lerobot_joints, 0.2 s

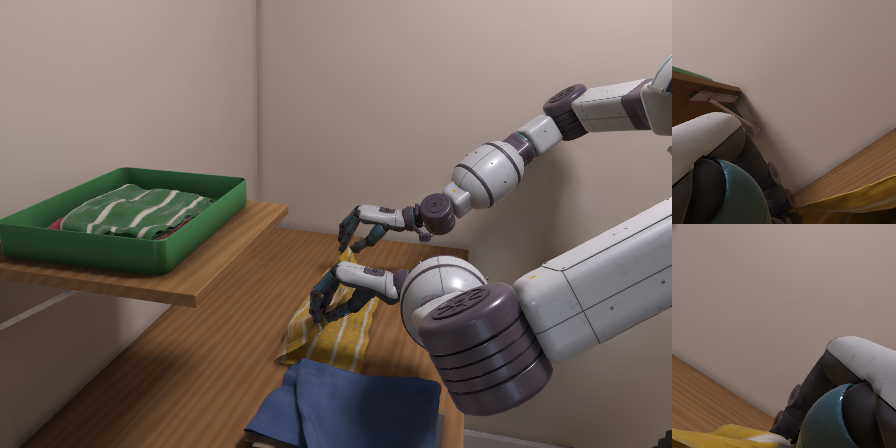R joints 79 70 -101 101 -39 -37 126, 744 -429 103, 61 2 -79, 79 2 61, 0, tips 20 45 154, 30 64 155, 6 64 155. L joints 77 26 -100 106 -17 -87 101, 710 -40 110, 61 6 -79, -79 -2 -61, 0, tips 21 -47 154, 31 -62 155, 6 -61 154. Torso joints 525. Base. Camera 468 974 669, 20 -92 -33, -97 -23 4
{"right_j1.pos": 79.1, "right_j2.pos": 70.1, "right_j3.pos": -101.0, "right_j4.pos": 101.0, "right_j5.pos": -38.5, "right_j6.pos": -36.9, "right_j7.pos": 125.5, "right_grip.pos": 0, "right_thumb_x.pos": 20.1, "right_thumb_y.pos": 45.0, "right_thumb_z.pos": 154.3, "right_index_x.pos": 29.9, "right_index_y.pos": 64.1, "right_index_z.pos": 155.3, "right_middle_x.pos": 6.1, "right_middle_y.pos": 63.8, "right_middle_z.pos": 154.8, "left_j1.pos": 76.9, "left_j2.pos": 25.7, "left_j3.pos": -99.9, "left_j4.pos": 105.8, "left_j5.pos": -17.3, "left_j6.pos": -86.7, "left_j7.pos": 100.5, "left_grip.pos": 0, "left_thumb_x.pos": 20.7, "left_thumb_y.pos": -47.0, "left_thumb_z.pos": 154.1, "left_index_x.pos": 30.5, "left_index_y.pos": -62.0, "left_index_z.pos": 154.8, "left_middle_x.pos": 6.3, "left_middle_y.pos": -61.1, "left_middle_z.pos": 154.0, "t1.pos": 525.4, "forward.pos": 0.0, "left.pos": 0.0, "turn_left.pos": 0.0}

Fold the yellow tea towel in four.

{"right_j1.pos": 77.2, "right_j2.pos": 70.4, "right_j3.pos": -100.7, "right_j4.pos": 101.3, "right_j5.pos": -41.4, "right_j6.pos": -37.9, "right_j7.pos": 127.5, "right_grip.pos": 0, "right_thumb_x.pos": 21.7, "right_thumb_y.pos": 56.1, "right_thumb_z.pos": 151.2, "right_index_x.pos": 29.3, "right_index_y.pos": 55.4, "right_index_z.pos": 152.2, "right_middle_x.pos": 6.3, "right_middle_y.pos": 61.1, "right_middle_z.pos": 153.5, "left_j1.pos": 75.2, "left_j2.pos": 25.5, "left_j3.pos": -100.7, "left_j4.pos": 106.2, "left_j5.pos": -20.0, "left_j6.pos": -88.7, "left_j7.pos": 101.1, "left_grip.pos": 0, "left_thumb_x.pos": 22.8, "left_thumb_y.pos": -65.4, "left_thumb_z.pos": 148.2, "left_index_x.pos": 29.1, "left_index_y.pos": -51.4, "left_index_z.pos": 150.7, "left_middle_x.pos": 6.2, "left_middle_y.pos": -58.1, "left_middle_z.pos": 152.5, "t1.pos": 525.3, "forward.pos": 0.0, "left.pos": 0.0, "turn_left.pos": 0.0}
